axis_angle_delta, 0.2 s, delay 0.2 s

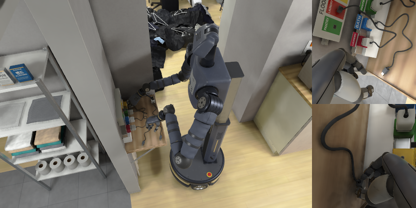R 572 -245 13, 58 -32 -75, 49 87 0, 9, tips 14 30 125, 15 64 126, 6 43 74, -10 40 66, -22 39 59. L 391 113 165, 17 34 -93, -89 45 0, 15, tips 15 -26 124, 15 -68 125, 7 -44 74, -10 -40 66, -22 -39 60. Base. Camera 331 887 1385, 1 -63 -78, -100 5 -6

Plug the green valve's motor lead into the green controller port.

right position: 0.0 -0.1 -0.2; rotation: -0.29 0.94 -0.18 0.3; gripper: 0.0; thumb: 0.1 0.8 -0.1; index: 0.2 -1.0 -0.1; middle: 0.0 0.0 -0.1; ring: 0.0 0.0 0.0; little: 0.0 0.0 0.0
left position: 0.0 0.0 0.0; gripper: 1.6; thumb: 0.0 0.0 0.0; index: 0.0 0.0 0.0; middle: 0.0 0.0 0.0; ring: 0.0 -0.1 -0.1; little: 0.0 0.0 0.0
base: 0.0 0.0 0.0
